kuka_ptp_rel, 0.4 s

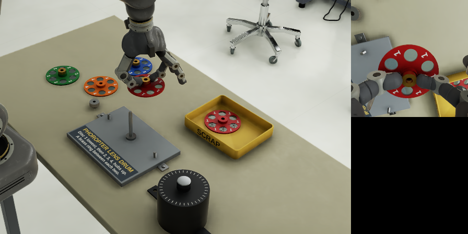R joints 2 8 -12 114 -16 63 -9, 512 -106 118, 6 -2 -100, 92 -38 7, 20, tips 0 -23 158, 30 96 176, 0 20 160, -30 95 176. Torso joints 656. Camera -417 -1040 1043, 59 52 -62, 68 -73 3

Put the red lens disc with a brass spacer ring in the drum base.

PTP_REL {A1 2.92, A2 -9.89, A3 -3.34, A4 8.03, A5 -3.35, A6 2.25, A7 3.41}
GRIP(5.0)
